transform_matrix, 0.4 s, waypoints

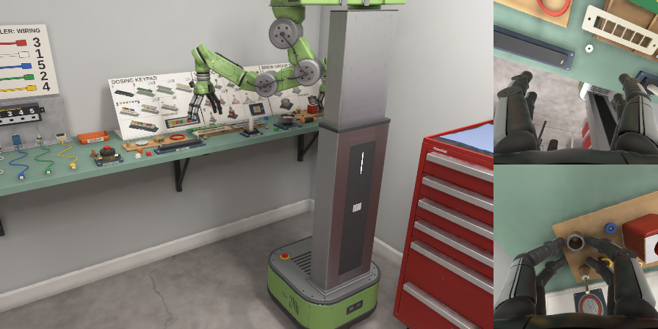R 504 -408 879, 0 0 -100, 26 96 0, 31, tips 18 -23 147, 18 24 147, -18 24 147, -18 -24 147. L 357 428 988, -1 0 -100, 29 -96 0, 126, tips 18 74 147, 18 -74 147, -18 -74 147, -18 74 147. Base. Camera -1150 1086 1407, 80 -46 -38, -50 -86 -1
right matrix: -0.964 0.264 -0.002 0.504 0.264 0.964 0.002 -0.408 0.002 0.002 -1.000 0.879; gripper: 0.031; thumb: 0.018 -0.023 0.147; index: 0.018 0.024 0.147; middle: -0.018 0.024 0.147; ring: -0.018 -0.024 0.147
left matrix: 0.956 0.292 -0.006 0.357 0.292 -0.956 0.001 0.428 -0.005 -0.003 -1.000 0.988; gripper: 0.126; thumb: 0.018 0.074 0.147; index: 0.018 -0.074 0.147; middle: -0.018 -0.074 0.147; ring: -0.018 0.074 0.147
base: 0.000 0.000 0.000

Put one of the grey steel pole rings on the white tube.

right matrix: -0.965 0.264 0.000 0.505 0.264 0.965 0.001 -0.408 0.001 0.001 -1.000 0.883; gripper: 0.008; thumb: 0.018 -0.014 0.145; index: 0.018 0.012 0.144; middle: -0.018 0.012 0.144; ring: -0.018 -0.012 0.144
